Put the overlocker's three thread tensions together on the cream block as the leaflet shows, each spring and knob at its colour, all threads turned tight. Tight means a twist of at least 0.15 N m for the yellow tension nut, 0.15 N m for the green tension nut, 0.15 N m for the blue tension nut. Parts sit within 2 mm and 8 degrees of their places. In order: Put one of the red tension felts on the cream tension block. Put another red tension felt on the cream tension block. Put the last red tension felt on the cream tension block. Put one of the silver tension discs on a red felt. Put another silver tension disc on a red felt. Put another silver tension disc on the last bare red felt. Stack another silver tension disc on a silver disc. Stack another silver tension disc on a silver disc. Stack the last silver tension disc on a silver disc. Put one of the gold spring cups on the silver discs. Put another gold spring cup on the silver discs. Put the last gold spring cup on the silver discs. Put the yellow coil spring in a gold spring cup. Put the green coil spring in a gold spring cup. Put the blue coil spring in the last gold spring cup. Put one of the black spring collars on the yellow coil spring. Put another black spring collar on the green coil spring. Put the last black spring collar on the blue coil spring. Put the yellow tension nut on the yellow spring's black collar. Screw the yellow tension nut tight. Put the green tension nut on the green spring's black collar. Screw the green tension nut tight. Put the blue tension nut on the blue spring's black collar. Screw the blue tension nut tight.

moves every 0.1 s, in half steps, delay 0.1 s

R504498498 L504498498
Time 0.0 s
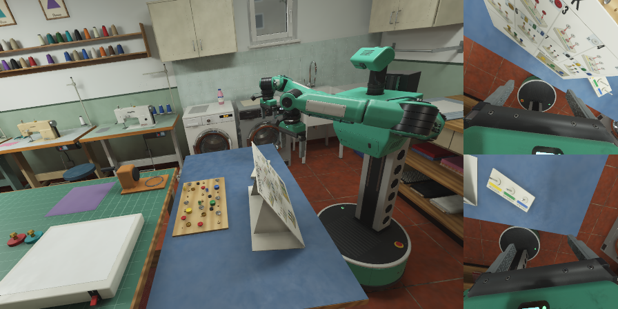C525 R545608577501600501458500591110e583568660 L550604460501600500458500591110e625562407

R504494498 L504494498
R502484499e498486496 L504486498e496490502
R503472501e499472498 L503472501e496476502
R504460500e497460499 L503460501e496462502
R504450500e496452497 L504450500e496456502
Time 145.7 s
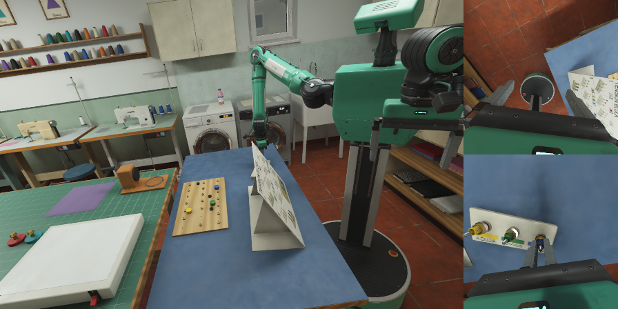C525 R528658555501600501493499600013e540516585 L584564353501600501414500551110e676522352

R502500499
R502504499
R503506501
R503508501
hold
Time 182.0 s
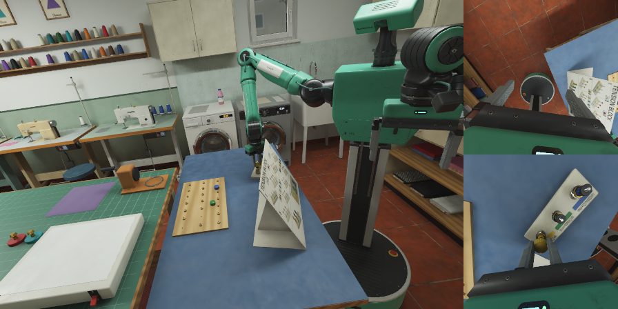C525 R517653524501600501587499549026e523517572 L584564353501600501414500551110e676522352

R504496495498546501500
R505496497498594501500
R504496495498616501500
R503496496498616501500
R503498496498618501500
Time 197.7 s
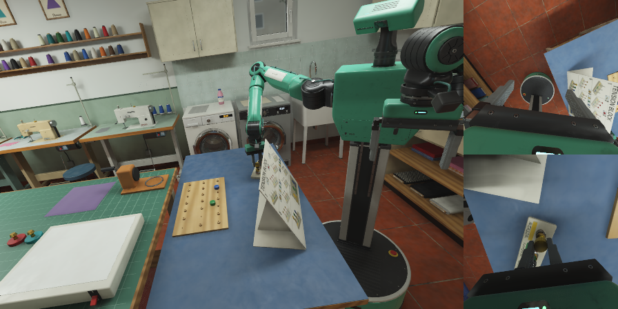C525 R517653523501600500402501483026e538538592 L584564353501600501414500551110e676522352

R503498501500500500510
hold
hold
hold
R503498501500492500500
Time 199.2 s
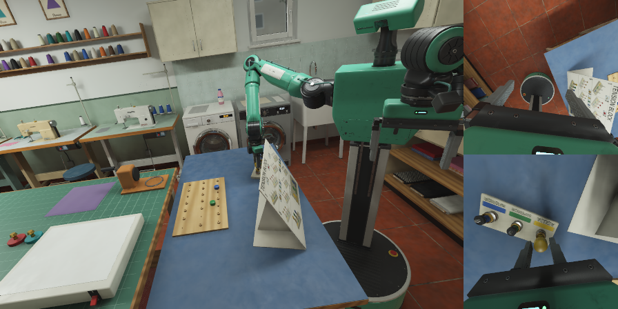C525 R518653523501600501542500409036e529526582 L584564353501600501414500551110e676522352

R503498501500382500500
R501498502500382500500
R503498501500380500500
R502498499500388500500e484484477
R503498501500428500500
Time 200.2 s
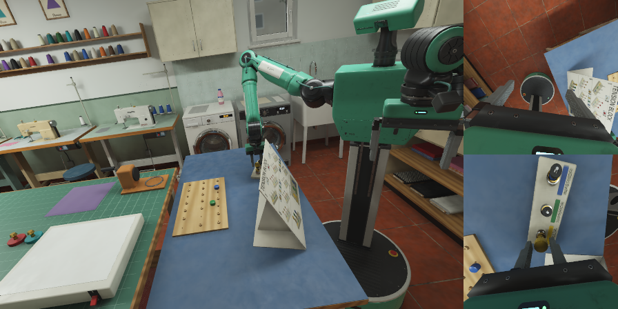C525 R518653523501600501600499504033e524520575 L584564353501600501414500551110e676522352

hold
hold
R502498499500508500500
R502498499500548500500
R502498499498592501500
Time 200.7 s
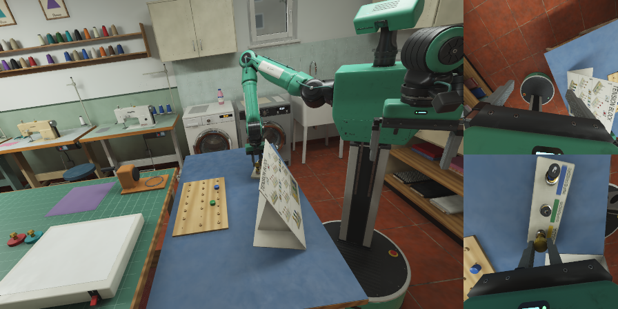C525 R518653523501600501600499491026e525521576 L584564353501600501414500551110e676522352

R503498501498614501500
R503498501498618501500
R503498501500618500500
R503498501500618500500e518528527
R503498501500620500500
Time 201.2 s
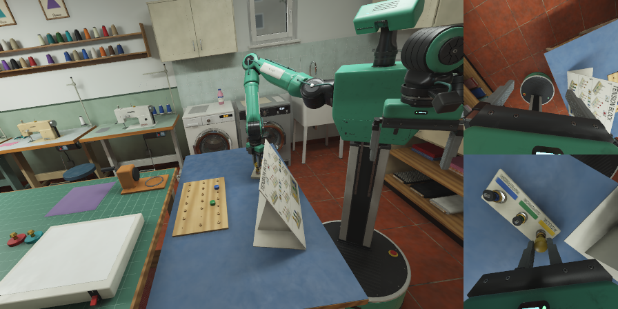C525 R518653523501600500531500405026e530527583 L584565353501600501414500551110e676522352

R503498501500618500500
R503498501500618500500
R503498501500618500500e515526520
R503498501500618500500
R503498501500618500500e516530519
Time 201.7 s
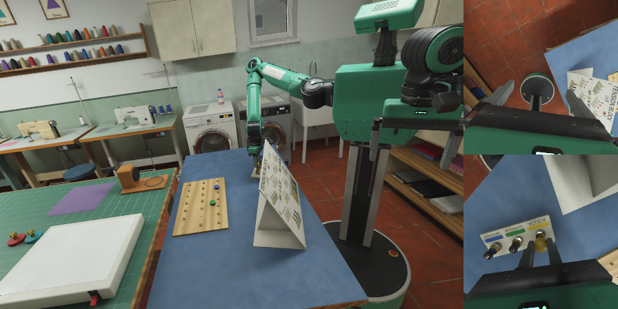C525 R518653523501600500440501420026e534533588 L584564353501600501414500551110e676522352

R503498501500620500500
R503498501500612500500
R503498501500570500500e510520511
hold
R503498501500504500500
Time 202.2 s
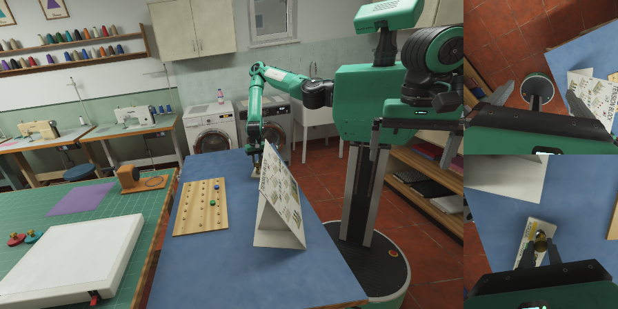C525 R517653523500600500402500482026e538538592 L584565353501600501414500551110e676523352

hold
R503498501500500500510
hold
hold
R503498501
R503498501500492500500
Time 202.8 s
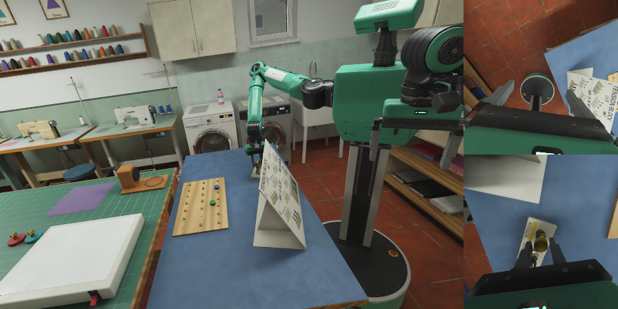C525 R517653523501600500402501482036e538538592 L584564353501600501414500551110e676523352

R503498501500452500500
R503498501500410500500
R503498501500388500500e479478481
R502498499500382500500
R501498502500380500500
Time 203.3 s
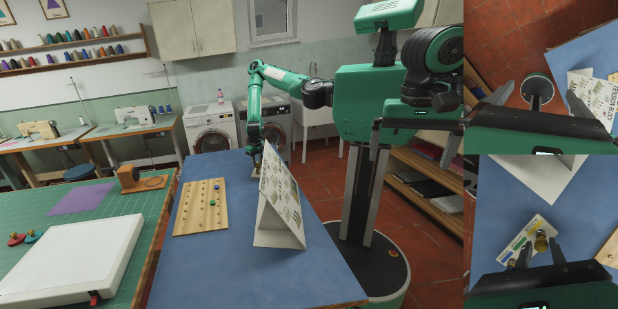C525 R518653523501600500432501426036e534533588 L584564353501600501414500551110e676522352

R501498502500382500500
R503498501498382501500e483480480
R502498499498382501500
R503498501501382502500
R503498501501382502500
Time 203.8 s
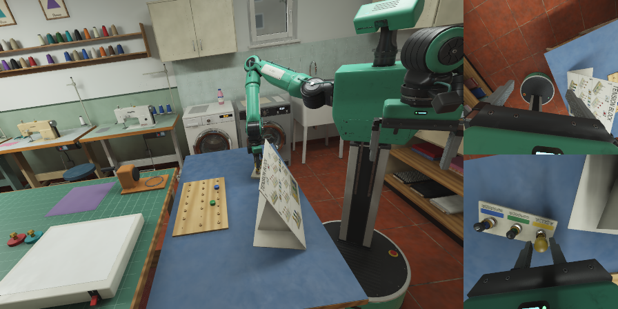C525 R517653523501600500533500406036e529527582 L584564353501600501414500551110e676522352

R503498501500382500500e484484477
R501498502500382500500
R501498502500382500500
R503496501500390500500
R502498499500428500500
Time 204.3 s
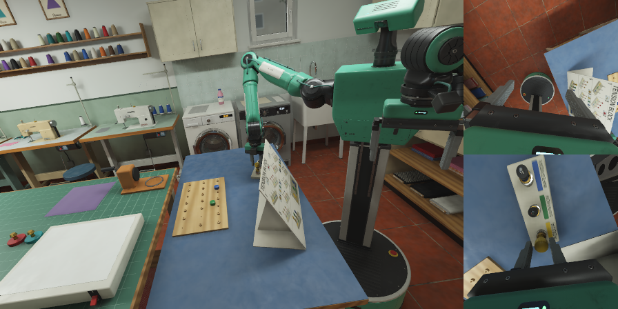C525 R517653524501600501599499483036e525521576 L584564353501600501414500551110e676522352

hold
R503498501
hold
hold
R503498501500500500500
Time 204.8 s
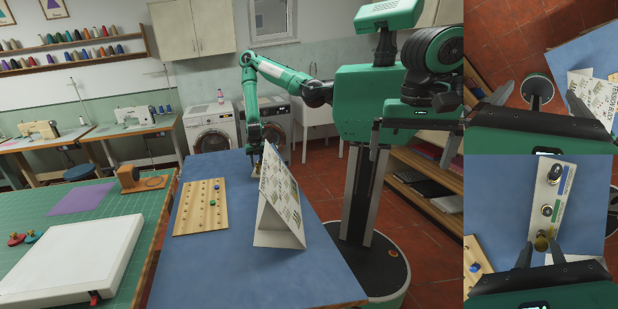C525 R517653523501600501600499504036e524520575 L584564353501600501414500551110e676522352

R503498501500500500464
hold
hold
hold
R500498500500526500500
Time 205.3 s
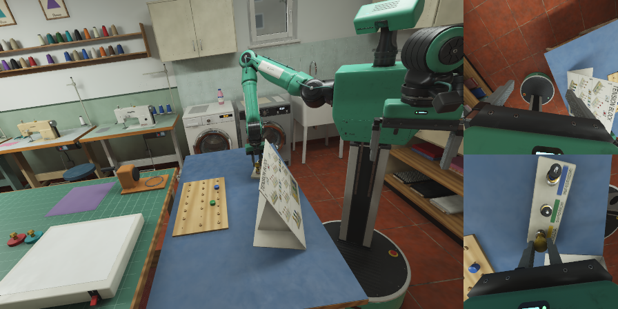C525 R518653523501600501600499504026e524520575 L584564353501600501414500551110e676522352

R501498502498570501500
R501498502499604503500
R501498502501618502500
R501498502500622500500e519532528
R501498502500618500500
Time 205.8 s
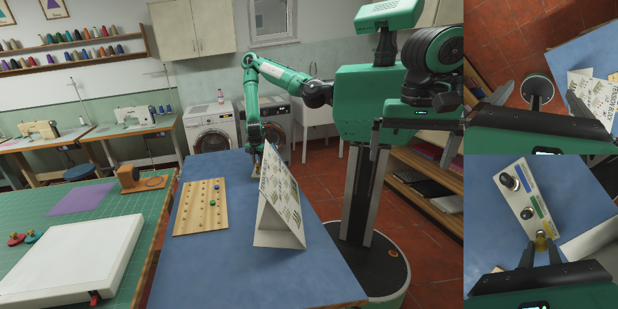C525 R518653523501600500568499427026e528525581 L584564353501600501414500551110e676522352

R501498502501620502500
R501498502501618502500
R501498502500618500500
R501498502500618500500e518532522
R501498502500620500500
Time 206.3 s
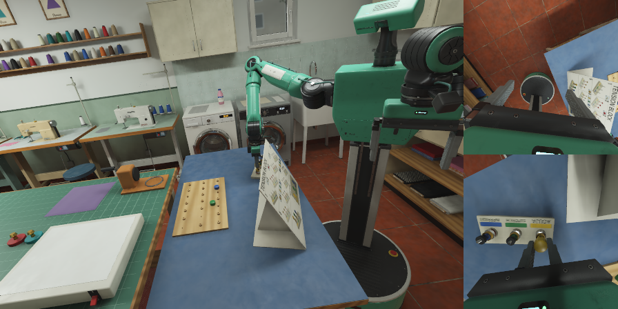C525 R518653523501600500469500405026e533531587 L584564353501600501414500551110e676522352

R501498502500620500500
R501498502502618499500
R501498502502620499500e516532519
R501500502502594499500
R502498504500548500500
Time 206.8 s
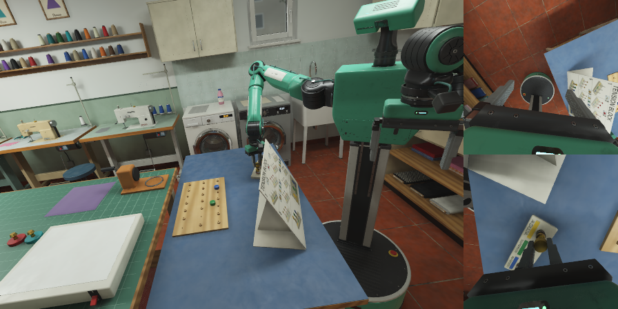C525 R517653523501600500403501477026e538538592 L584565353501600501414500551110e676523352

hold
hold
hold
R501498502502500499510
hold
hold
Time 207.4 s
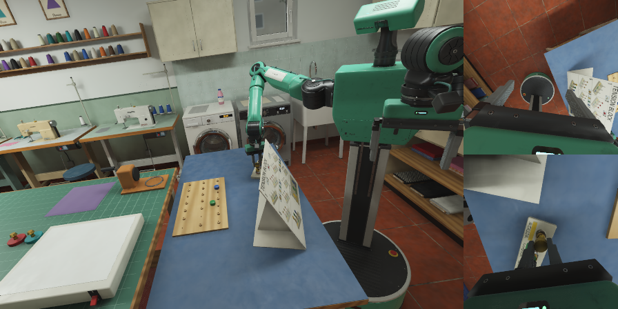C525 R517653523501600500402501483036e538538592 L584564353501600501414500551110e676522352

hold
R504498500500474500500
R504498500500428500500
R503498501498394501500
R503498501498384501500e481476481
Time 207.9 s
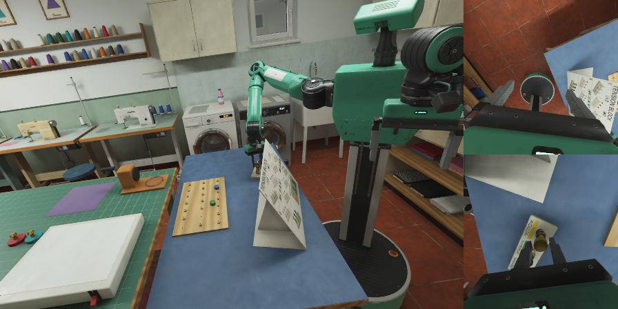C525 R517653523501600501413501451036e536535590 L584564353501600501414500551110e676522352

R503498501500382500500
R502498499501382502500
R503498501500382500500e481480481
R503498501500380500500
R501498502498380501500
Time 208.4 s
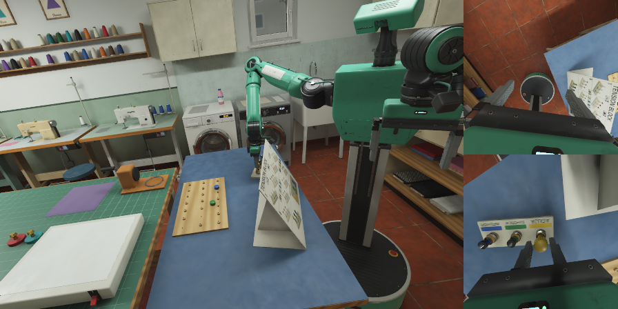C525 R517653523501600501501501400036e531529584 L584565353501600501414500551110e676522352

R503498501498382501500
R503498501500382500500
R502498499500380500500e481484476
R502498499500382500500
R503498501500382500500
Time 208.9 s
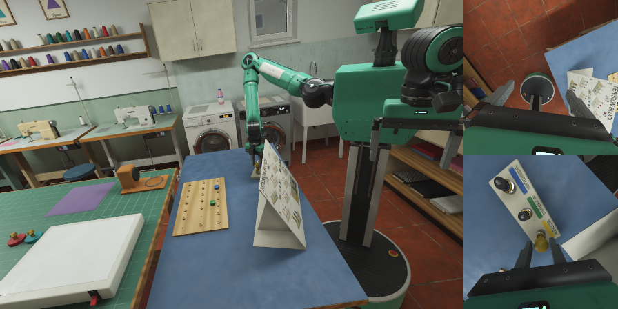C525 R517653523501600500589499454036e526523578 L584565353501600501414500551110e676522352

R503498501500408500500
R503498501500454500500
hold
hold
R503498501498500501464
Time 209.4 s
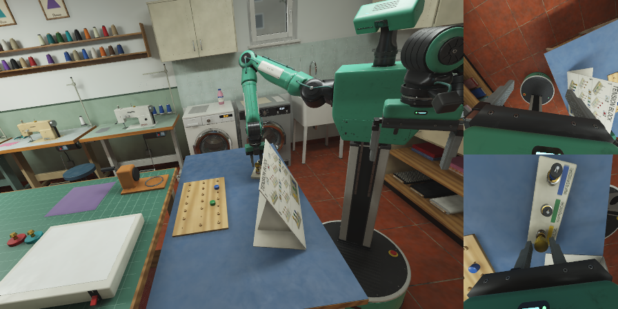C525 R517653523501600501600499504036e524520575 L584564353501600501414500551110e676522352

hold
R503498501500500500500
hold
R500498500500508500500
R500498500500548500500
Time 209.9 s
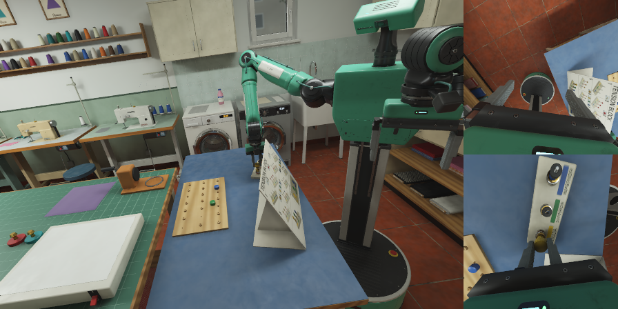C525 R518653523501600500600499503026e524520575 L584564353501600501414500551110e676522352

R501498502501592502500
R501498502501616502500
R501498502500620500500
R501498502500620500500e519528528
R501498502501620502500
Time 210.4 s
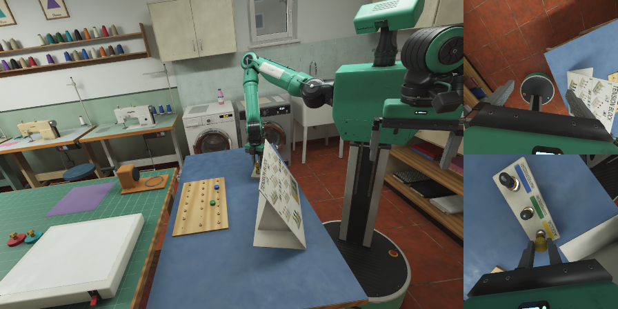C525 R518653523501600500568499427026e528526581 L584564353501600501414500551110e676522352

R501498502501618502500
R501498502500620500500
R501498502500620500500e518530522
R501498502501618502500
R501498502501618502500
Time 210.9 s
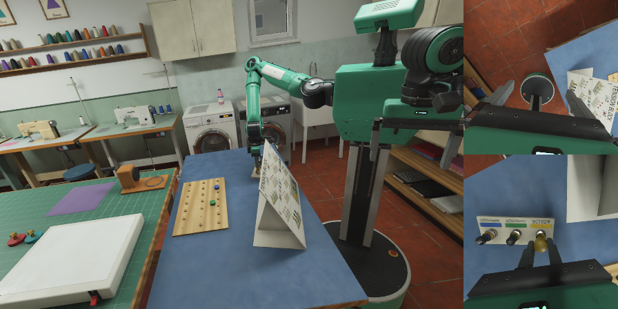C525 R518653523501600500468500405026e533532587 L584565353501600501414500551110e676522352

R501498502500620500500
R501498502500620500500e519532519
R501498502500612500500
R502498504502572499500
hold
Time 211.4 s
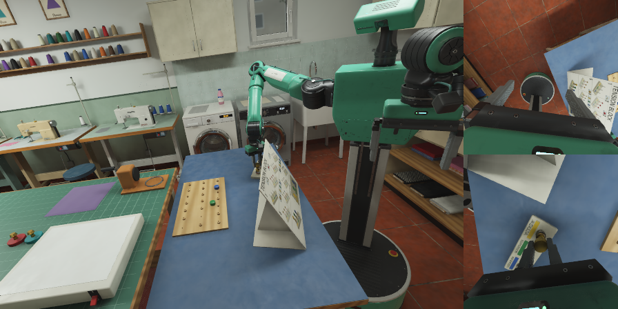C525 R517653523501600500402501478026e538538592 L584564353501600501414500551110e676522352

R502498504500504500500
hold
hold
R502498504500498500510
hold
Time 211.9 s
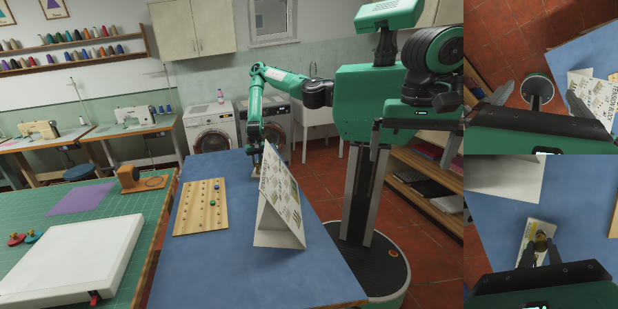C525 R517653523501600500401501483026e538538592 L584565353501600501414500551110e676522352

R503498501
hold
R504498498500492500500
R502498499500452500500
R503498501501408502500e483484484
